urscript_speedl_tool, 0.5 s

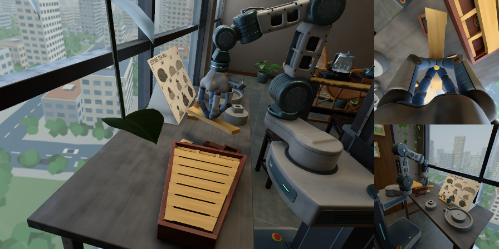R 124 344 766, 0 100 1, -100 0 -1, 10, tips 0 -15 156, 15 0 157, 0 13 157, -14 0 157. Base. Camera 482, 5 46 89, 100 -10 0

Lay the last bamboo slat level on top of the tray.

speedl(in_tool([0.221, 0.035, 0.027, 0.00, 0.00, -0.95]), a=5)
rq_move(255)
set_thumb([0.000, 0.000, 0.000])
set_index([0.000, 0.000, 0.000])
set_middle([0.000, 0.000, 0.000])
set_ring([0.000, 0.000, 0.000])
set_base([0.000, 0.000, 0.000])
